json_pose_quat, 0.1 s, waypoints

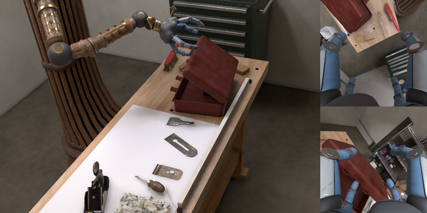R 817 -85 327, 85 33 -41, 36 -93 -1, 134, tips 0 -77 179, 77 0 179, 0 77 179, -89 -1 178. L 795 267 539, 1 -1 -100, -95 -30 0, 195, tips 0 110 179, 110 0 179, 0 -110 179, -110 0 179. Camera 1498 -1628 1215, -41 68 -61, 89 45 -9
{"right": {"position": [0.817, -0.085, 0.327], "rotation": [0.101, -0.827, -0.152, -0.532], "gripper": 0.134, "thumb": [0.000, -0.077, 0.179], "index": [0.077, 0.000, 0.179], "middle": [0.000, 0.077, 0.179], "ring": [-0.089, -0.001, 0.178]}, "left": {"position": [0.795, 0.267, 0.539], "rotation": [0.004, 0.806, -0.591, 0.006], "gripper": 0.195, "thumb": [0.000, 0.110, 0.179], "index": [0.110, 0.000, 0.179], "middle": [0.000, -0.110, 0.179], "ring": [-0.110, 0.000, 0.179]}}

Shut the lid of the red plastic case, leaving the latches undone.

{"right": {"position": [0.779, -0.088, 0.257], "rotation": [0.095, -0.840, -0.156, -0.510], "index": [0.078, 0.000, 0.179], "ring": [-0.086, 0.002, 0.179]}, "left": {"position": [0.797, 0.267, 0.538], "rotation": [0.004, 0.806, -0.591, 0.007]}}
